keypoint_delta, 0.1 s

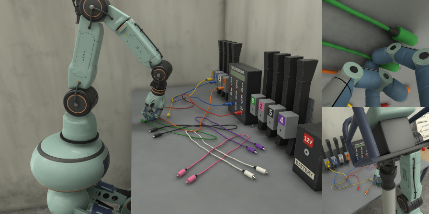R -64 444 1080, -23 94 25, -63 -34 70, 13, tips 0 28 102, 8 0 135, -8 -1 135. Base. Camera 447, -2 33 94, 100 6 0

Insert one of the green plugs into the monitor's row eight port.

R502474499502502497498498504t500500500i483498490m516497489
